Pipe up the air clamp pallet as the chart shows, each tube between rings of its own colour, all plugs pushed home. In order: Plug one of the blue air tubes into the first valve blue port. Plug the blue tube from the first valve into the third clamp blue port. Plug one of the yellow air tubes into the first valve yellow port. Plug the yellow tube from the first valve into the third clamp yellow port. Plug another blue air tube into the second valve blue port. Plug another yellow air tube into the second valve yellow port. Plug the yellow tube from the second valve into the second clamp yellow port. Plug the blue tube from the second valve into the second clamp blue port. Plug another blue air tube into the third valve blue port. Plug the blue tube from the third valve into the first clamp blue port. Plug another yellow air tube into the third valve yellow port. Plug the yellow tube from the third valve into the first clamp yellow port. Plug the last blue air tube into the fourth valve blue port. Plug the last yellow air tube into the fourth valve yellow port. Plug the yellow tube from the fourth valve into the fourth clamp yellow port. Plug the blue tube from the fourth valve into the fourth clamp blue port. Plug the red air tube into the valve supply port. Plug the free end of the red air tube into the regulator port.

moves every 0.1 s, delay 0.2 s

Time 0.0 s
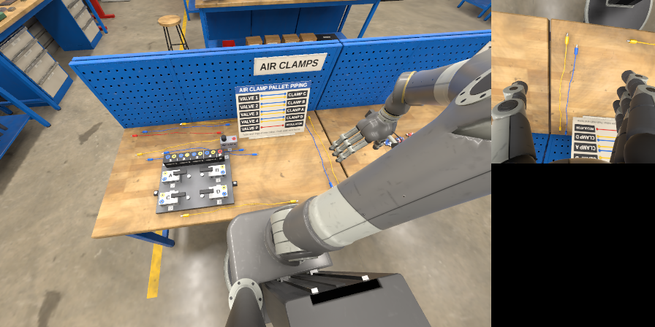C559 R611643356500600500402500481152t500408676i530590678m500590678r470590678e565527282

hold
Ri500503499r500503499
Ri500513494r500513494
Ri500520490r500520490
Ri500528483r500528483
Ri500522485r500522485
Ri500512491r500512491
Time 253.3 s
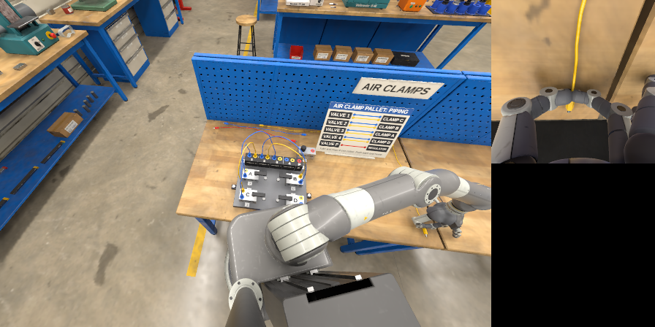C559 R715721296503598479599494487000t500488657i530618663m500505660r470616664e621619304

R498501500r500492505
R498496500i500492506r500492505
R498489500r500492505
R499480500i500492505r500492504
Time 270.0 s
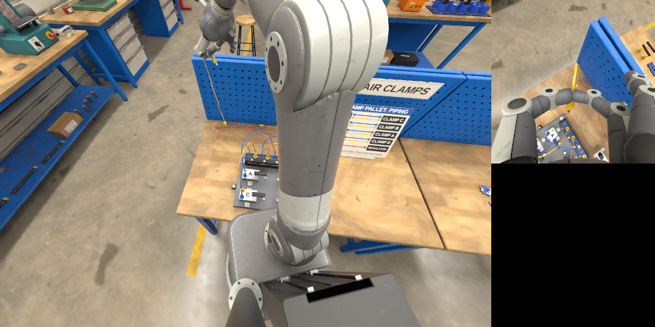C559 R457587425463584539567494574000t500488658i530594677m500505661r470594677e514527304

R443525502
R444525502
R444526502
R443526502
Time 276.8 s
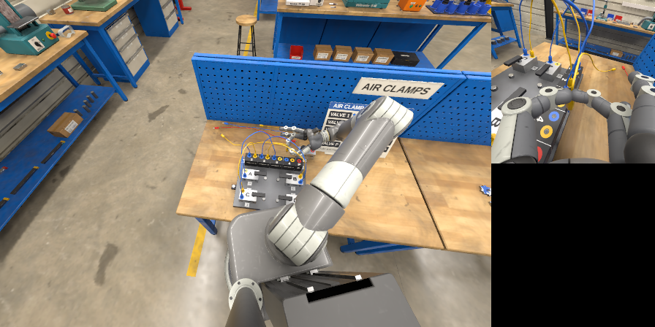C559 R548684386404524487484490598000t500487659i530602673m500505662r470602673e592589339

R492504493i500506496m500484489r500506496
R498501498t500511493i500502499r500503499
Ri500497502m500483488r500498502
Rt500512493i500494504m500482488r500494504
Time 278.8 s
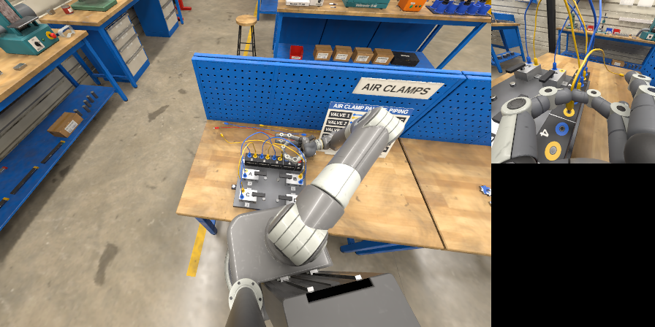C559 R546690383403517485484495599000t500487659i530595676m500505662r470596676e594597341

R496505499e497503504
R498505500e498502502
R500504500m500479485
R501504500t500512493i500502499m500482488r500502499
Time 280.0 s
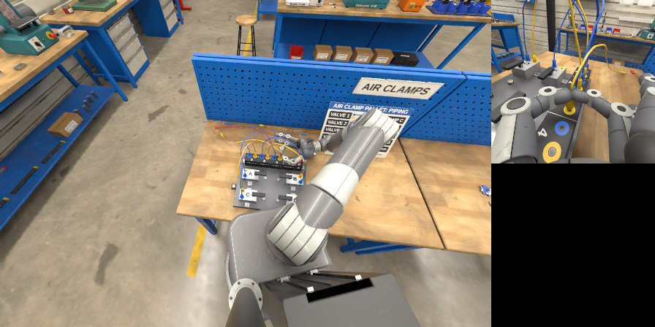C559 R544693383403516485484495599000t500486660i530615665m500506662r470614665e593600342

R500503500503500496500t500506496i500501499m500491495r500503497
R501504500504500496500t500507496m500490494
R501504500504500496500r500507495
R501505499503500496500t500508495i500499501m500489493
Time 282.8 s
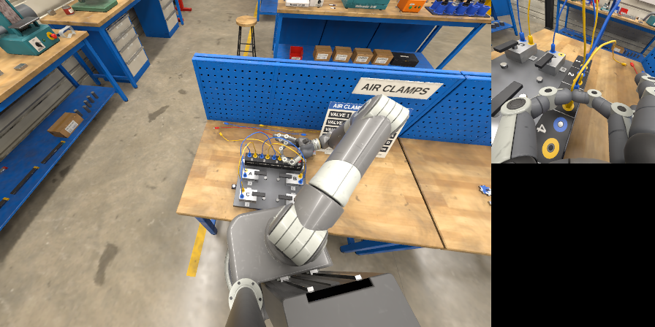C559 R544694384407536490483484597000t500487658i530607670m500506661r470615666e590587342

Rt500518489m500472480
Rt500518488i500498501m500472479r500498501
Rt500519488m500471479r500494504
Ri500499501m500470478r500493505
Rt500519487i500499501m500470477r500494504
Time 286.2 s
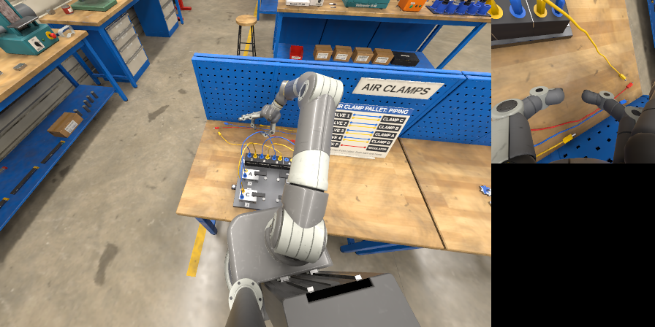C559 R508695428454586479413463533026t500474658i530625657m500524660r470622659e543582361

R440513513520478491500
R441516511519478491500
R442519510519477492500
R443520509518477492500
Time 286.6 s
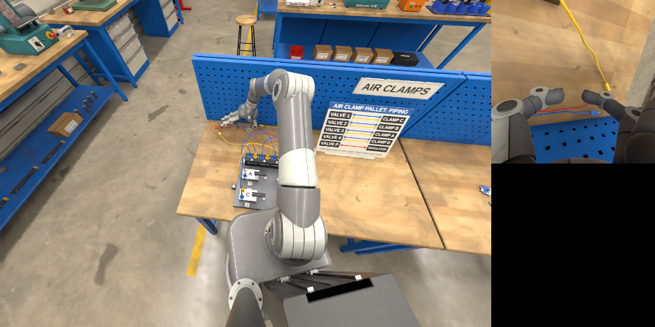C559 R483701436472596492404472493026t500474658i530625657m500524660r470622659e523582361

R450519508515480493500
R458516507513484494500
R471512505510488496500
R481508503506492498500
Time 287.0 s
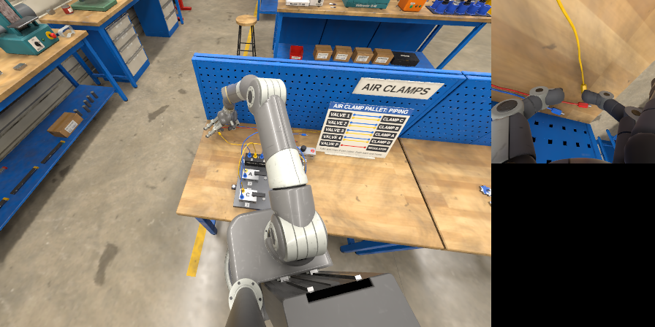C559 R460709441483598508410488457026t500474658i530625657m500524660r470622659e507587360

R491504502504496499500
hold
hold
hold
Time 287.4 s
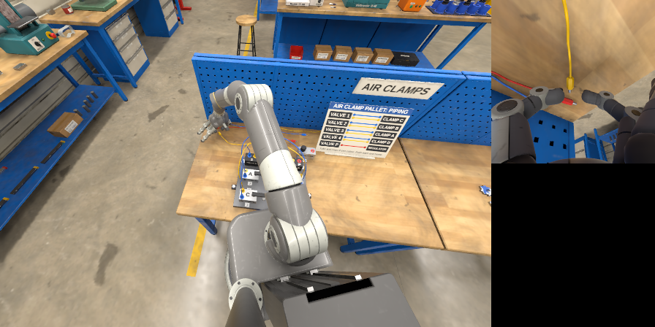C559 R452712442485598515415495448026t500474658i530625657m500524660r470622659e502589360

hold
hold
hold
R501500500
hold
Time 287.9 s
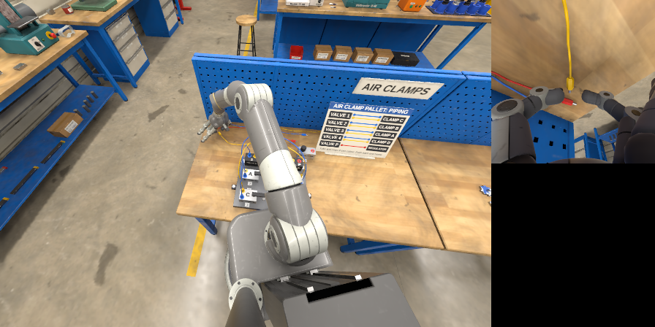C559 R453712442485598515415495448026t500474658i530625657m500524660r470622659e502588360

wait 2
R502507498
R503513496499499500500
R505518494
R505518494
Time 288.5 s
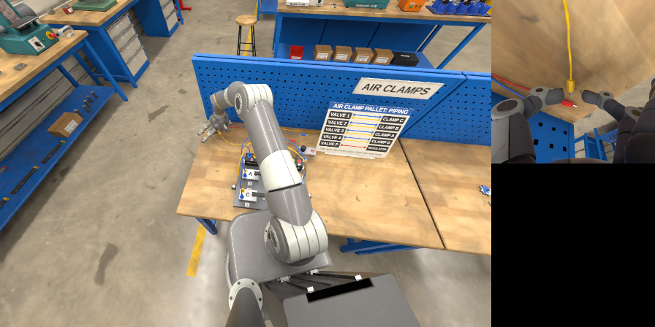C559 R453715441485598514415495447026t500474658i530625657m500524660r470622659e503590360

R503516496
R501511498
R500506499
R500502499
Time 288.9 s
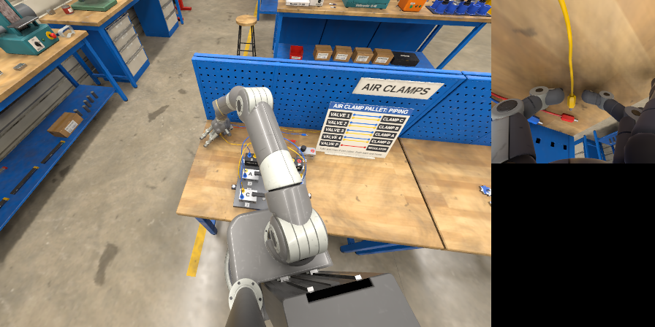C559 R455721439485598514415495447026t500475657i530625657m500524660r470622659e503593361

hold
Rt500503501m500496500r500503497
Rt500504501m500495500
Rm500495500
Rt500503501m500495500r500503497
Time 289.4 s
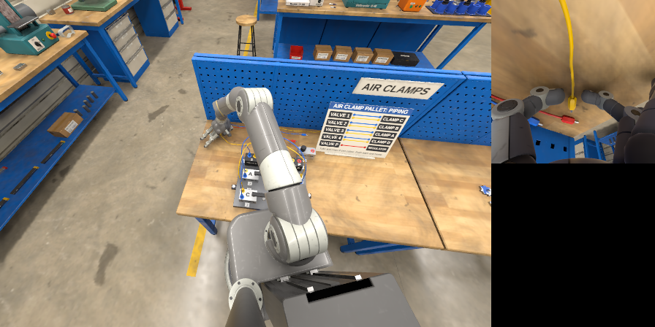C559 R455721439485598514415495447021t500476657i530625657m500521660r470622660e503593361

Rt500503501m500495500
Rm500495500
Rt500503500m500495500
Rt500504500m500495500
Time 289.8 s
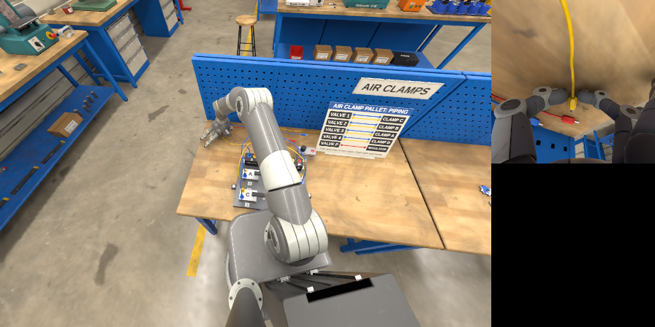C559 R455721440485598514415495447012t500480658i530625657m500515660r470621660e503593361

Rm500495500
Rt500504500m500495500
Rt500504501m500495500
Rt500504501m500495500
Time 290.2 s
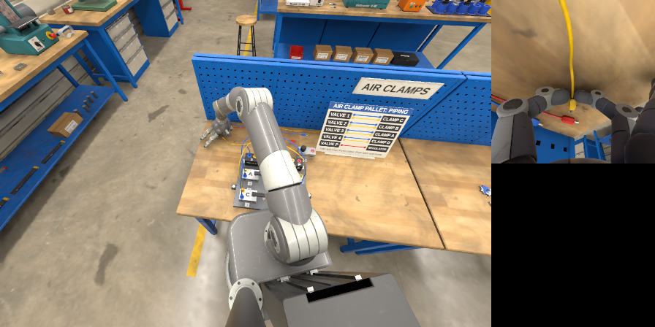C559 R455721439485598514415495447003t500483657i530625657m500510660r470621661e503593361

Rt500504501m500495500
Rt500504500
Rt500505497i500499501m500491495r500503497
Rt500514491i500495505m500477483r500500499
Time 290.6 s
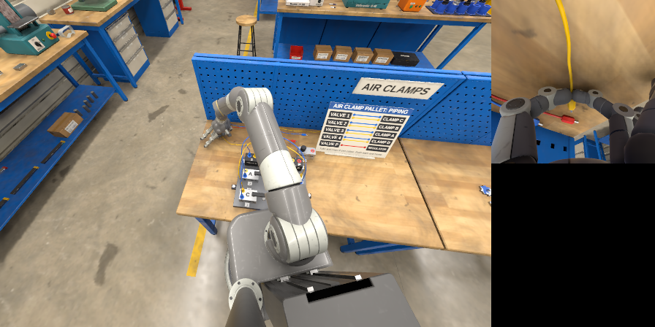C559 R455721439485598514415495447000t500486658i530625657m500507661r470621661e503593361

R500503500t500522484i500493506m500465470r500497503
Rt500524482i500493506m500464466r500494505
R500502500t500523483i500492506m500464468r500494504
Rt500521485i500492506m500467471r500494504
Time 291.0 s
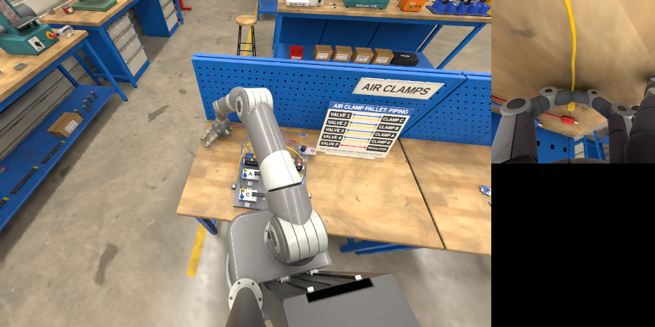C559 R455721439485598514415495447000t500488657i530619662m500505660r470616664e503593361

Rt500519487m500469475r500496503
Rt500517489i500492506m500472478r500494503
R500501500t500516490m500474481r500496502
R500496500t500514492i500492506m500477484r500499500
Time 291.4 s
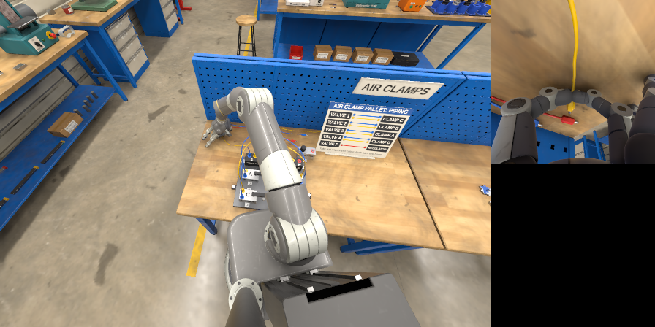C559 R455721439484598514415494447000t500488657i530617663m500505660r470610669e504593362

R501489500t500512493i500493505m500480487r500498501
R501480500t500510494i500496503m500483489r500499500
R500475500t500508496m500486492r500501500
R498477500t500506497m500490494r500502499
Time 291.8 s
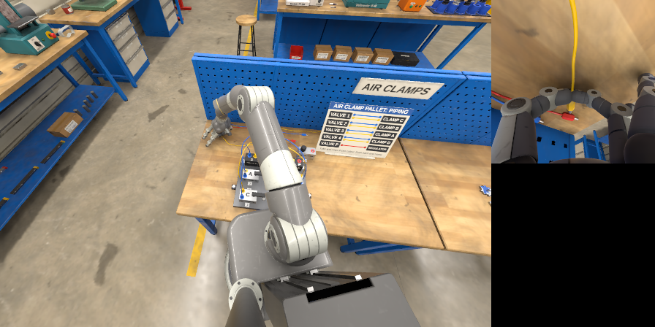C559 R455717439485598514415494447000t500487658i530610668m500505661r470606671e504589361

R499484499t500503498i500502498m500494496r500503498
R499492500t500504498i500503497m500493496r500504497
Rt500505497i500503498m500492495
Ri500500499m500491495
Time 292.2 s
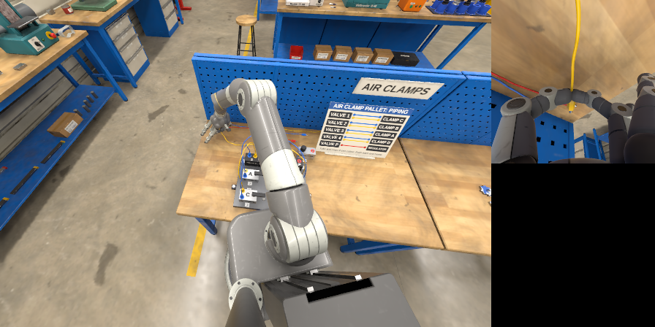C559 R455709439485598514415495447000t500487658i530612667m500506661r470609669e504585359

Rt500506497i500498501m500490494
R501499499499500499500r500499501
R503498495498499496500t500507496i500498501m500489493r500498501
R506498488496497493500i500498502m500488493r500497502
R510497479493495488500i500497502m500488492
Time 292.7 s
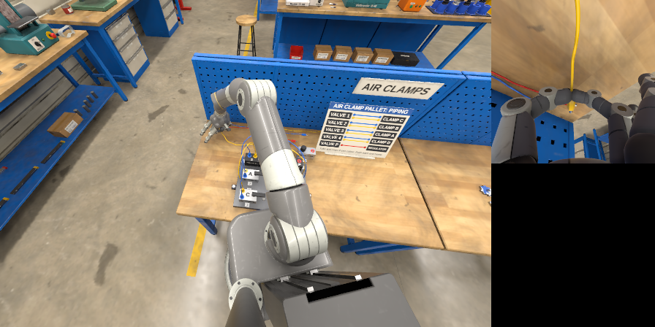C559 R455709439486598513415495447000t500487658i530611667m500506661r470611667e503585359

R515495472490494483500t500508496i500497502m500487492r500498501
R518493463487492479500t500509495m500486491
R521491456484491476500
R523486452483491474500i500501499m500485490r500501499
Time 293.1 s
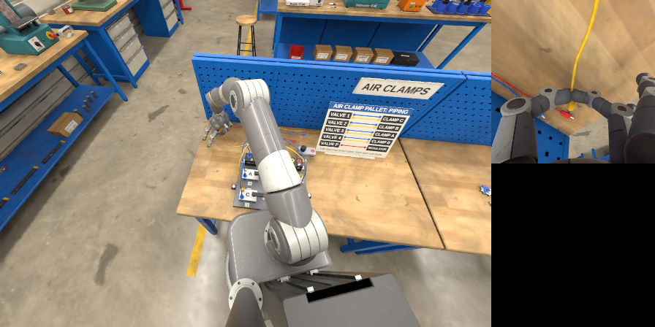C559 R461708428506600501420505440000t500487658i530608669m500506661r470608669e495583355

R524483450482491474500i500502499m500484490r500502499
R525481448481490475500t500510494m500484489r500503499
R526481448480490476500i500502499m500483489r500502499
R527480448479491476500m500484490
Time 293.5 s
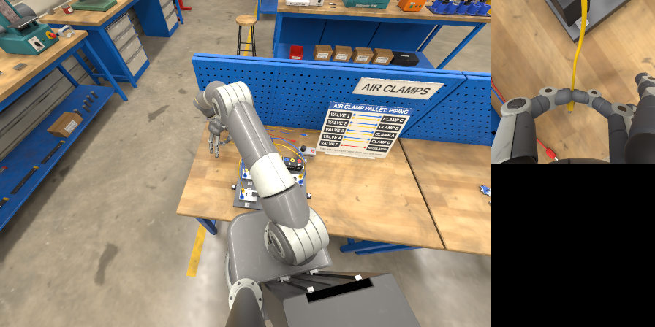C559 R472701407542589481434515426000t500487658i530609669m500506661r470609668e483583349

R528481449479492476500t500507496i500502499m500488493r500501499
R528484449479493476500t500505497i500503498m500492495r500503498
R527489451479495476500t500504498i500504497m500493496r500505497
R524495459481499477500i500504497r500505497
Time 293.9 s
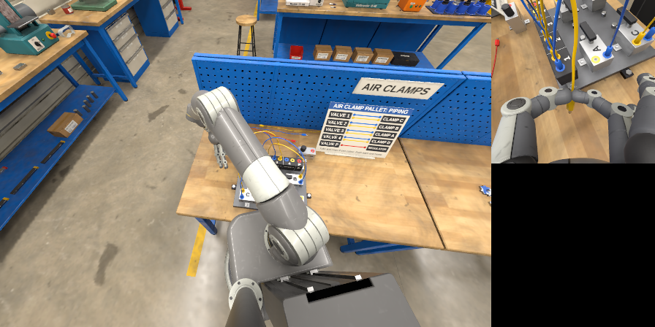C559 R485692384572561467451511414000t500487658i530611667m500506661r470611668e473585343

R520500468484501480500i500504497r500504497
R515502477488501485500t500505497m500492495r500501499
R511502484492501490500i500501499m500491495r500501499
R506501492496501495500t500506497m500490494r500499500
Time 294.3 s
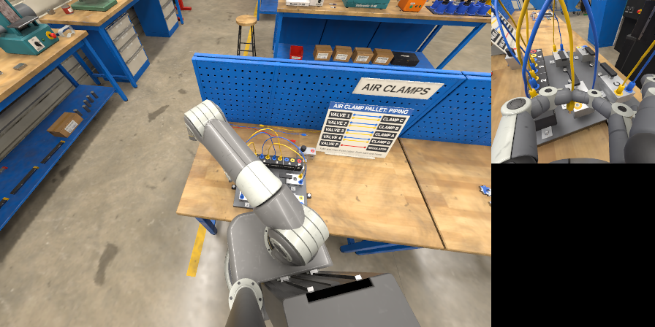C559 R495689367586527458455503411000t500487659i530616664m500506661r470616664e466596341

Rt500506496i500498501m500489493r500498501
Rt500507496i500496503r500496503
Ri500495504m500488493r500495504
R500500500499500500500t500508496i500495504m500487492r500494504
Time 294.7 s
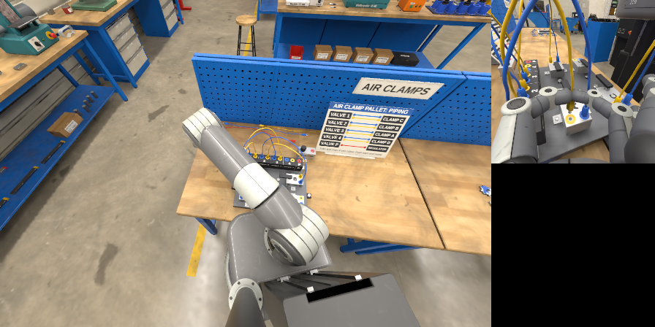C559 R497689365587519456455501411000t500487658i530615664m500506661r470615665e465598341

R499503501498500499500t500508495i500495504r500495503
R497506503496500498500i500495503m500486491r500496503
R496509503496500499500t500509494i500497502m500485490r500496502
R497510502496500499500i500498501m500484490r500496502
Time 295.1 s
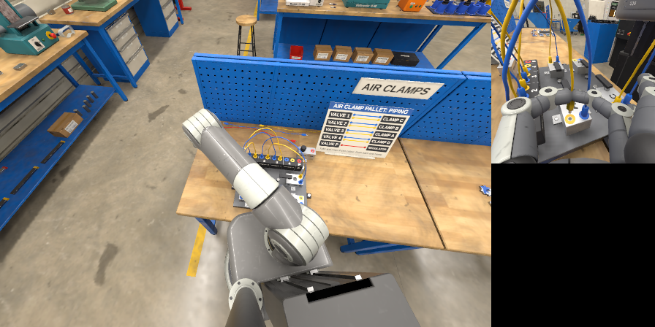C559 R496690365588517455455499411000t500487658i530609669m500506661r470608669e464602341

R500508500t500510494i500497501m500484489
R502506498i500497502m500483489r500497502
R504505498t500511493i500496502m500482488r500497502
R504505498i500495502r500496502
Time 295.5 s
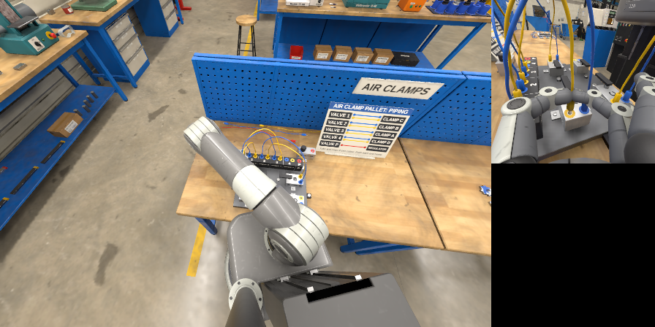C559 R496694365588514454455496411000t500487658i530605671m500506661r470604671e463608341

R502505499t500512493i500496502m500481487r500496502
R501504500i500496502m500480486r500496502
R500504500t500512492i500497502
R499504500t500513492m500479485
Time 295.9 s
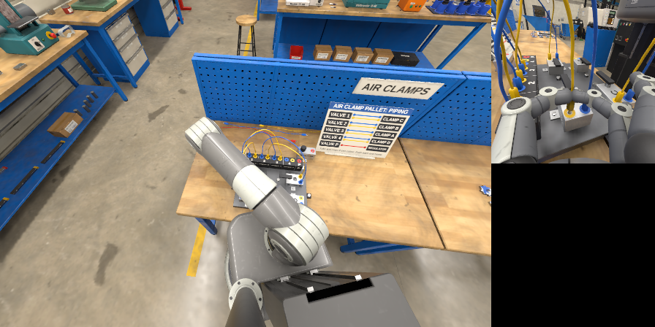C559 R497696365588514454455496411000t500487658i530600673m500506661r470600674e464609342

R499504500i500500499m500478485r500501500
Rt500514491i500503499m500478484r500502499
Ri500505498m500477484r500504498
Ri500505498m500476483r500504498
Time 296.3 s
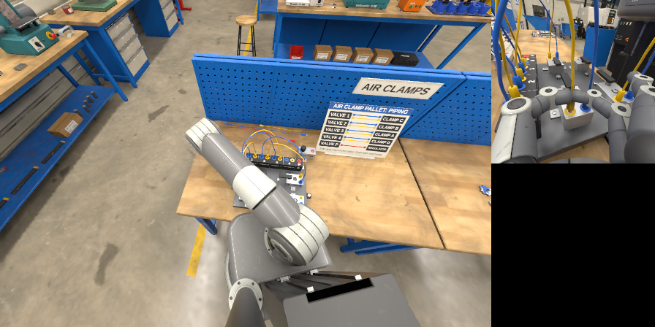C559 R497697365588514454455496411000t500487658i530598675m500506661r470599674e464610342

R500501500t500515490i500504498m500476482r500504497
R500501500500500502500i500503498m500475482r500504498
R500502500500500504500t500516490m500475481
R500503500500500505500t500516489m500474480
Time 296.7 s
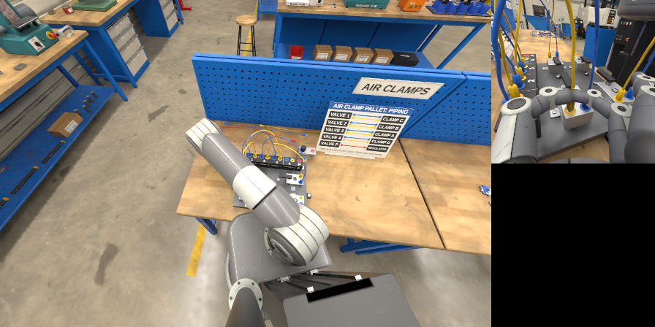C559 R497697365588515455455496411000t500487658i530604672m500506661r470603672e464609342

R500503500500500505500t500517489
R500504499500500505500m500473479r500499500
R499504499499500506500t500517488i500499500m500472478
R499504500499500506500t500518488r500499500
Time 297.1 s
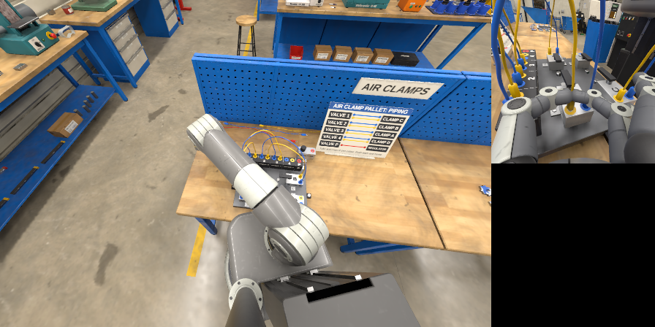C559 R497697365587521455455493411000t500487658i530605671m500506661r470606671e466604344

R499505499499500506500i500499501m500471477r500499501
R499506499500500506500t500519487i500499501
R499506499499500505500m500470476r500498501
R499507499499500505500i500498501m500469475
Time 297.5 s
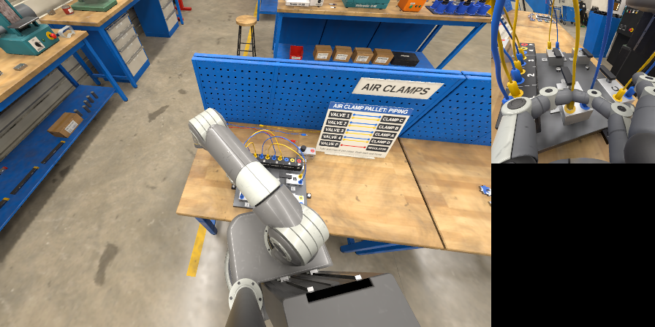C559 R497697366585528455456490411000t500488658i530604672m500506661r470604671e469599345

R499507499499500506500t500520486r500498501
R499507499499500506500i500498501m500468474
R500505499499500505500m500468473r500499501
R499509499499500503500t500520485i500498501r500498501
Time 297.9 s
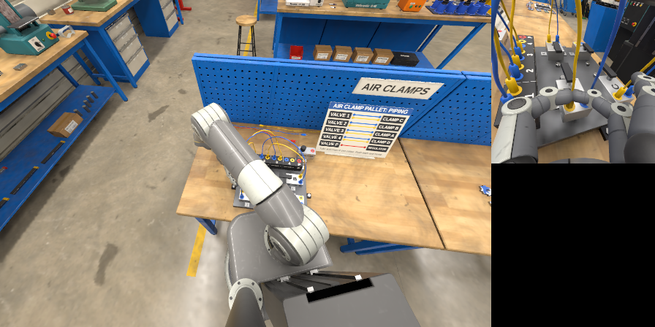C559 R497698365582534454456486411000t500488658i530603673m500506661r470602673e471596346

R499513499t500521485i500498501m500467472
Ri500498501m500466472r500498501
Ri500498501m500466471
Rt500521485m500465471r500499501
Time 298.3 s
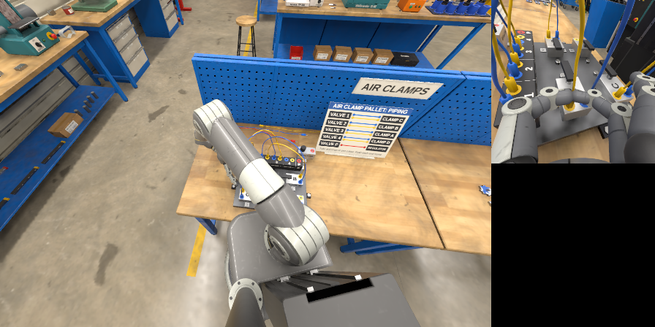C559 R497699366581537454456486411000t500489657i530601674m500506660r470600674e472595347

Ri500498501m500465470r500498501
Rt500522484
R498515499i500498501m500464469
R498516499m500463468r500499500
Rt500523484i500498501r500499500
R499501502500500500500t500523483m500463467r500498500
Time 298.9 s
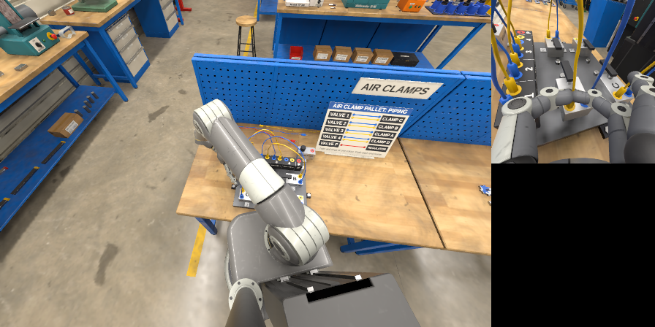C559 R497699366581537454456486411000t500489657i530598675m500506660r470597675e472595348

Ri500498501m500462467r500499501
R500502502t500524482i500498501m500462465r500499501
Rr500499501
hold
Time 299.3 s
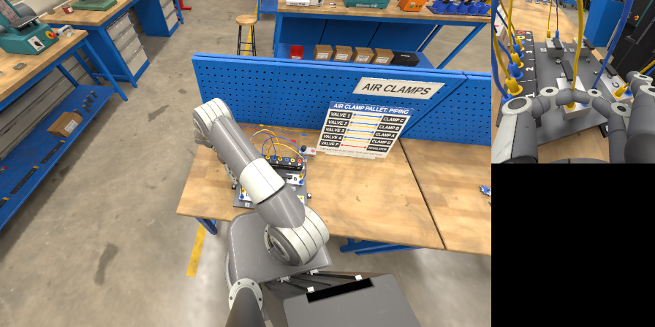C559 R497698366581538454456487411000t500489658i530596676m500506661r470596676e472593346

R500501501499500499500i500499500
R499499501499500497500r500499500
R499497500499500494500
R499495500499499493500t500524481
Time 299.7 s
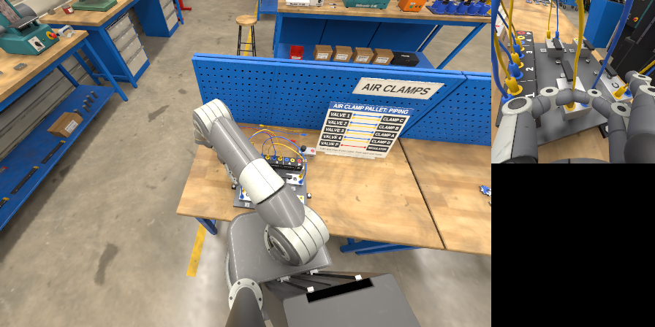C559 R497698365581535454456487411000t500489658i530595676m500506661r470595676e472595346

R499493501500499493500
R500492500500500493500
R499492500500500493500
R499493500500500493500
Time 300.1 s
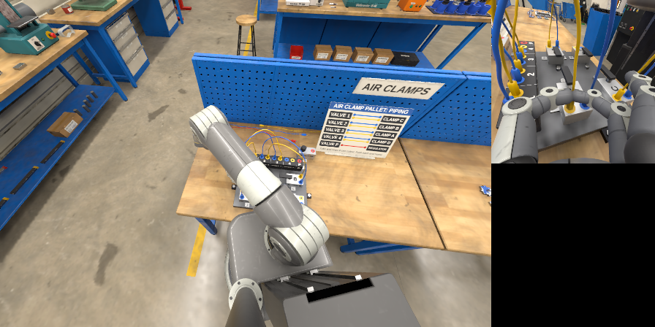C559 R497696365585526454455490411000t500488658i530595676m500506661r470594676e468600344

R499496499499500492500t500524482i500499500m500463466
R499496500499499493500t500521485i500496502m500466472r500496502
R500497499499499495500t500518487i500491503m500470476r500491503
R500499499t500515490i500492503m500474481
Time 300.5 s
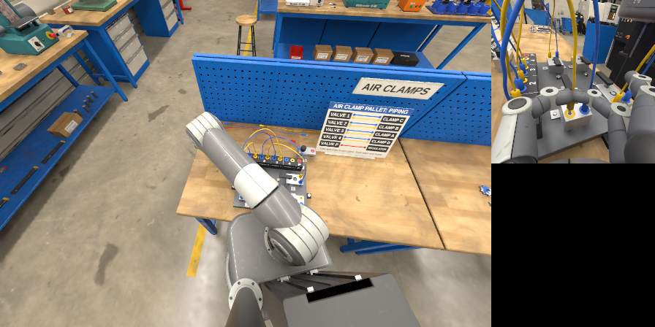C559 R497693365588516454455495411000t500488658i530593676m500506661r470594676e465605342

R500500500500500499500t500512492i500497501m500478485r500497501
Ri500503499r500503499
Ri500505498r500505498
Ri500505498r500505498
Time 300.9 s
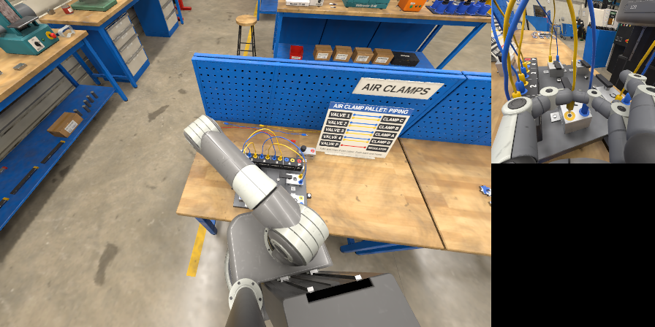C559 R496692365588514455455496411000t500488658i530588679m500506661r470588679e464606341

Ri500504499r500504499
Ri500503499r500503499
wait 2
R497501501500500502500i500501500
R495502502499500503500r500501500
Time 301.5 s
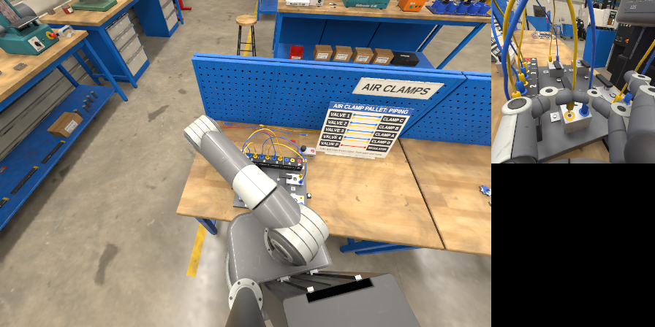C559 R496693365588514455455496411000t500488658i530594677m500506661r470594677e464606341

R498503501
R502505499500500501500
R504506498
R504505498
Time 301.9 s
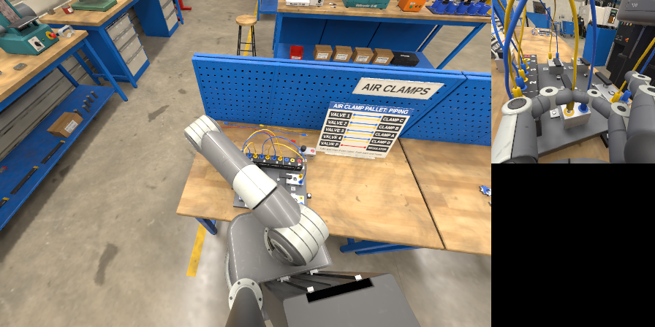C559 R495694365588516455455493411000t500488658i530595677m500506661r470595676e464606342

R502505499
R500504500
R500504500
R500505500t500515490m500475481
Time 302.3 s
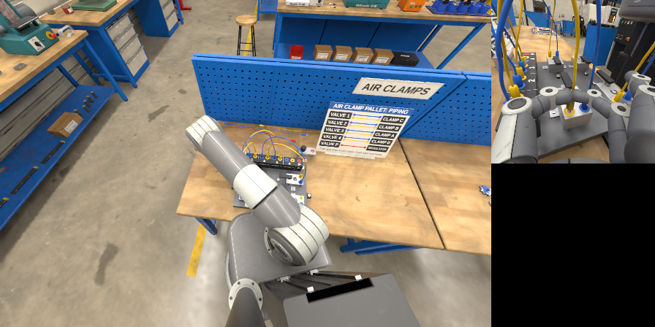C559 R496696365588517455455494411000t500488658i530595677m500506661r470595676e464607342

Rt500518488m500471478
Rt500520486m500468474
Rt500522484m500465470
Rt500524482m500463466
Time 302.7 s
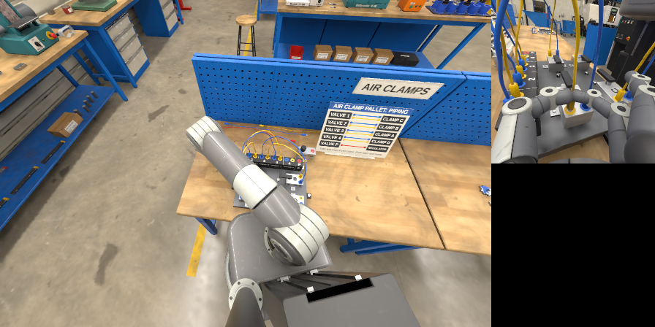C559 R496697365588517455455494411000t500488658i530595677m500506661r470595676e464608343

Rt500525481m500462464
R499502499500500502500
R499503499500500504500
R500503499499500505500
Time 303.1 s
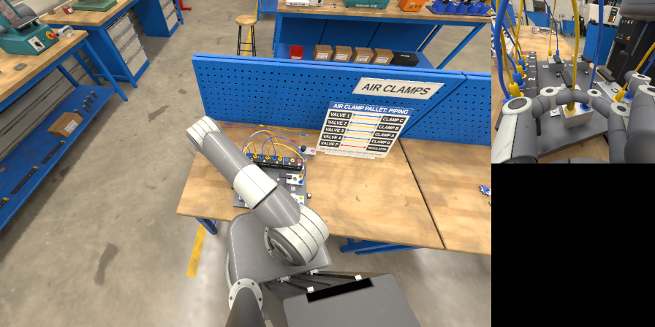C559 R496697365587518455455494411000t500489658i530595677m500506661r470595676e465607343

R500504500499500505500
R499504500500500505500
R499505499499500505500
R499505499499500505500
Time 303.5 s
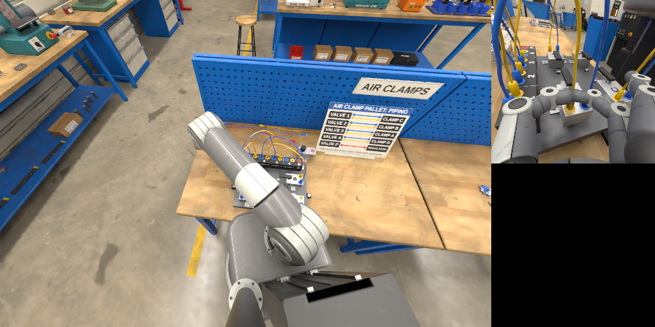C559 R496697366586524455456491411000t500489658i530595677m500506661r470595676e467603344

R499506500499500505500
R500506499499500506500
R499507499499500506500
R499507499499500505500
